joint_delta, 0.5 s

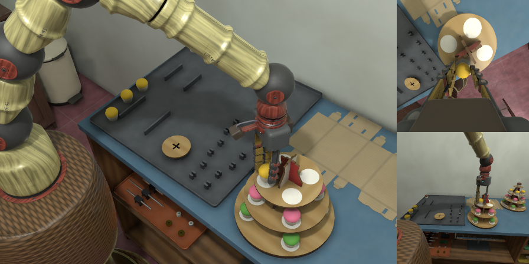R joints 50 27 10 96 0 48 -22, 421 -464 1011, 0 0 -100, -46 -89 0, 39. Torso joints 251. Base. Camera -144 -846 1899, 45 50 -74, 68 -73 -7

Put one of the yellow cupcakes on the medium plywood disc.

R500507505499500490500512 B500500500
